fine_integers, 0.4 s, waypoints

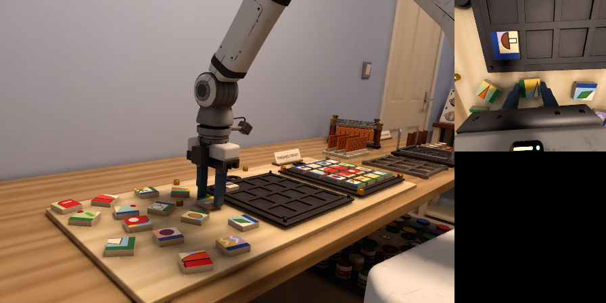R 587 99 32, 1 0 -100, -99 -17 -1, 41. Base. Camera -15 506 292, 79 -58 -21, -58 -81 6
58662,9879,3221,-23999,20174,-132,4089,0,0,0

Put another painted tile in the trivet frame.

57588,7811,5919,-26860,16127,-130,3188,2,0,0
